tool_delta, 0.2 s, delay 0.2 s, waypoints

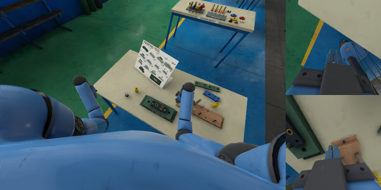R 307 763 346, 0 100 1, 66 0 75, 5. L -414 730 374, 0 100 0, 98 0 -18, 5. Base. Camera 832, 0 88 47, 100 0 0

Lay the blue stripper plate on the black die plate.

R501501501500500500502 L501500501500500500502 B490387635
